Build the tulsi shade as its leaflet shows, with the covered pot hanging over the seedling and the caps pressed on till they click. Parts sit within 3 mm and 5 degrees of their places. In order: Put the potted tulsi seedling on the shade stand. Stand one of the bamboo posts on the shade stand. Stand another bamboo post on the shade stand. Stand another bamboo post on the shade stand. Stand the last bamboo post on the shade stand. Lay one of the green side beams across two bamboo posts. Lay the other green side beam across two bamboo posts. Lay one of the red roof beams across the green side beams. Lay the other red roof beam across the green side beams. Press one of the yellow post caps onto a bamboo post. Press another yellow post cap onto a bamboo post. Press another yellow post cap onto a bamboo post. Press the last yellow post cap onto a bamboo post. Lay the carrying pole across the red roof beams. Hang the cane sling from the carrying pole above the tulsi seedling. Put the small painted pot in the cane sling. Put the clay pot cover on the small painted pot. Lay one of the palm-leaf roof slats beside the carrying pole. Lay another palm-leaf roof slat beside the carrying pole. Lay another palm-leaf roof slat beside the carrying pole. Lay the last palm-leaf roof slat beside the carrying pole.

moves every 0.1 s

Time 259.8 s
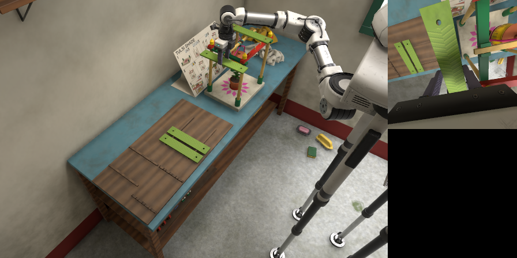C550 R537711539500600500562500579049e625666525

R527454537
R528464544
R529477550501501499500
R529492555
R527503554501501500500
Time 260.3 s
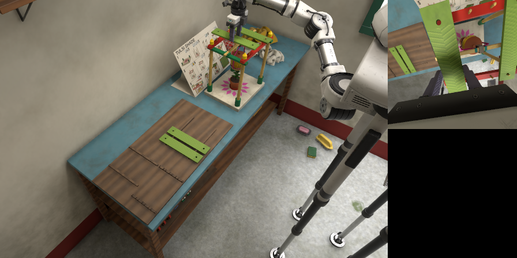C550 R552697564500600500562500578049e630661524

R522511546500501500500
R517515536501501500500
R509517521
R504517509
R501511503
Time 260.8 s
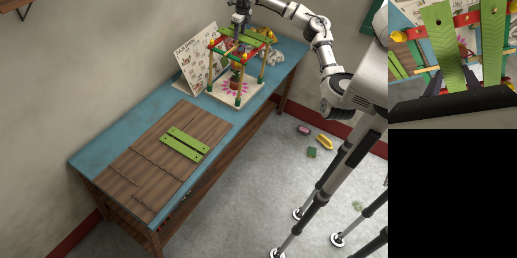C550 R558705577500600501563499577049e631666525

R500505501
hold
R500501499
hold
R500500500
hold
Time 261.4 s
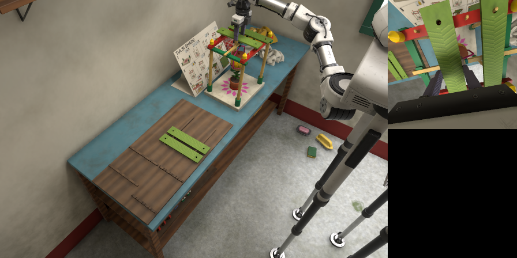C550 R558706577500600501563499577049e631666526

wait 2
R500501500500501499500
R500502500
R499503499499501500500
R499504499
R500504500
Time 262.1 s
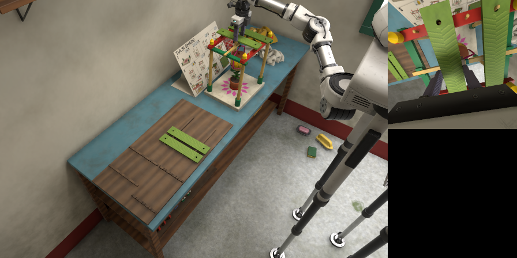C550 R558707577501600500564500577049e631667526

R500503500
R500503500
R500504500
R500504500
R500504500
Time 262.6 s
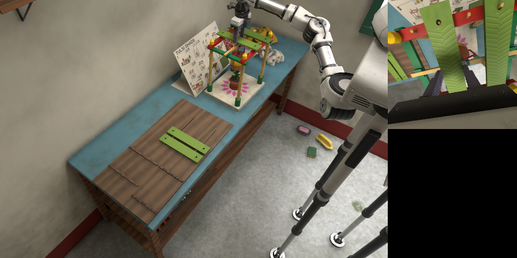C550 R558709577501600500564499577049e631668526

R500504500
R501504500
R501504500
R500505500
R500505500
